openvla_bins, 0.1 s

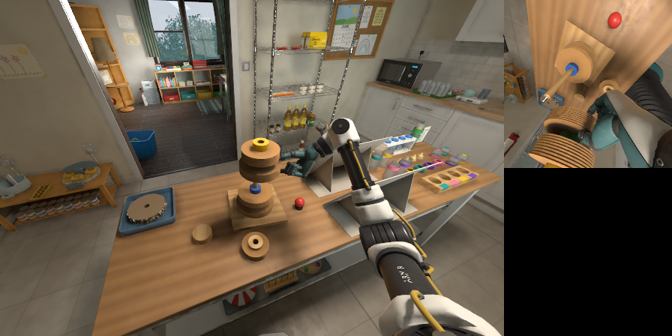R 90 -12 643, -100 9 -2, 6 80 60, 15, tips 15 26 124, 15 67 125, 7 45 63, -10 42 56, -22 42 51. Base. Head -20 36. Camera 706, 0 -80 -60

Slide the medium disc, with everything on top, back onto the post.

126 118 141 128 136 134 1 128 128 128 128 128 128 128 128 128 128 128 128 128 128 128 128 128 128 128 128
